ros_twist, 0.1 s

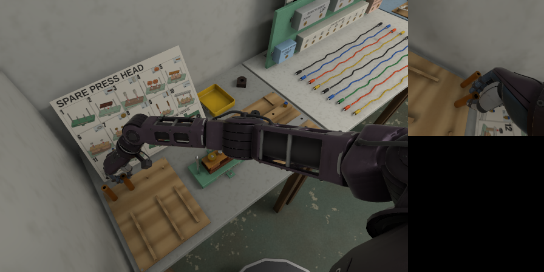R 638 -107 81, 0 0 -100, 70 72 0, 13, tips 13 25 105, 20 48 106, 6 52 105, -8 34 53, -18 33 48. Base. Camera 245 63 741, 30 -50 -81, -90 -44 -6

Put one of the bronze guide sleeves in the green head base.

twist: {linear: {x: 0.000, y: 0.000, z: 0.000}, angular: {x: 0.00, y: 0.00, z: 0.00}}
gripper: {position: 0.000}
thumb: {thumb_x: 0.000, thumb_y: 0.000, thumb_z: 0.000}
index: {index_x: -0.001, index_y: -0.005, index_z: -0.009}
middle: {middle_x: -0.009, middle_y: -0.006, middle_z: -0.008}
ring: {ring_x: 0.000, ring_y: 0.000, ring_z: 0.000}
little: {little_x: 0.001, little_y: 0.010, little_z: -0.011}
cmd_vel: {linear: {x: 0.000, y: 0.000}, angular: {z: 0.00}}
